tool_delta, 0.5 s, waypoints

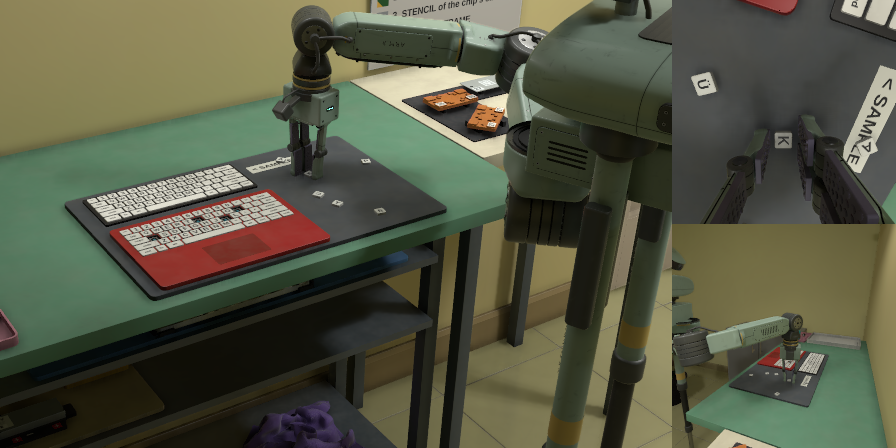R -20 851 1756, 0 100 0, -76 0 65, 24. Base. Camera 877, 1 48 88, 100 -3 0

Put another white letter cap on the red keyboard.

R500500500500500501487 B500500500
